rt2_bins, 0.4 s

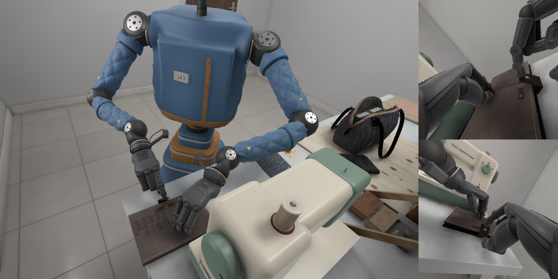R 584 22 33, 37 45 -81, 77 35 54, 15, tips 16 29 122, 26 75 127, 6 45 63, -13 42 57. L 664 110 29, 47 -20 -86, -80 32 -51, 0, tips 16 -48 121, 24 -54 126, 6 -52 125, -13 -51 121. Camera 959 193 551, -79 -10 -61, -20 97 10

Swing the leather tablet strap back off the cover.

0 119 120 130 119 139 128 217 128 128 128 128 128 128 128 128 128 128 128 128 128 128 128 128 128 128 255 128 134 131 128 127 129 128 127 129 128 131 128
